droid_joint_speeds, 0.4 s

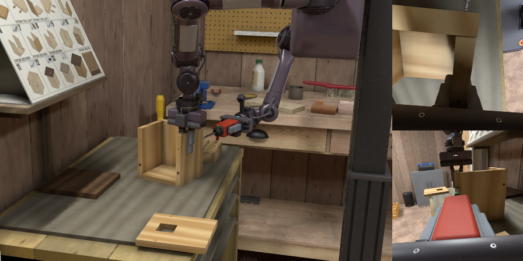R joints 29 52 -106 68 55 59 -112, 359 -172 131, 26 97 2, 97 -26 1, 42. L joints 87 17 -125 93 -54 -4 61, 425 73 123, 0 1 -100, -97 26 0, 16. Torso joints 920. Base. Camera 19 1569 595, 24 -94 -26, -97 -25 2

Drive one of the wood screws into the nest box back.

[0.00, 0.00, 0.00, 0.00, 0.00, 0.00, 0.00, 0.71, 0.00, 0.00, 0.00, 0.00, 0.00, 0.00, 0.00, 1.00, 0.000, 0.000, 0.000, 0.000]
